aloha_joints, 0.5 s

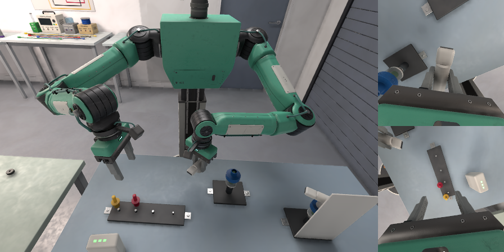R joints 62 47 -51 104 78 -103 155, 590 -260 244, 4 14 -99, 96 -27 1, 66. L joints 63 16 -79 103 -116 98 37, 488 -23 106, 0 0 -100, -71 -70 0, 30. Torso joints 795. Camera 958 -109 676, -78 7 -62, 7 100 2
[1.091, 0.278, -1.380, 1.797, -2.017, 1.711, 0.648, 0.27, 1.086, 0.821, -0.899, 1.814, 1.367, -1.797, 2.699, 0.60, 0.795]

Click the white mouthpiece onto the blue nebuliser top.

[1.163, 0.392, -1.382, 1.883, -1.926, 1.706, 0.259, 0.20, 1.086, 0.821, -0.899, 1.814, 1.367, -1.797, 2.699, 0.60, 0.795]
